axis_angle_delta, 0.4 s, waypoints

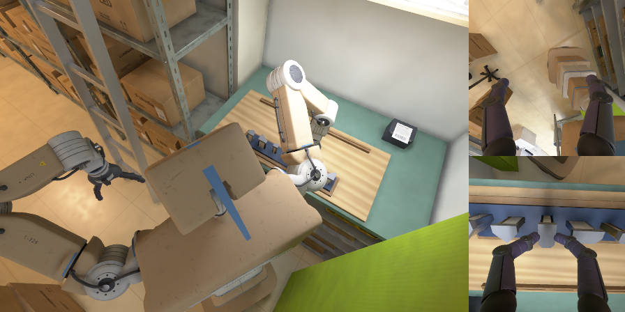R 186 -481 104, 0 0 -100, 88 47 0, 22, tips 0 -20 145, 0 19 146. L 317 259 255, 0 0 -100, 0 -100 0, 126, tips 0 75 146, 0 -74 147. Base. Camera -142 41 979, 47 -24 -85, -45 -89 0

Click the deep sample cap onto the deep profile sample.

right position: 0.0 0.1 -1.0; rotation: -0.61 -0.06 0.79 0.2; gripper: 0.8; thumb: 0.0 2.5 -1.2; index: 0.0 -3.5 -1.8
left position: 0.0 0.1 0.0; rotation: 0.99 0.06 0.10 0.1
base: 0.0 0.0 0.0
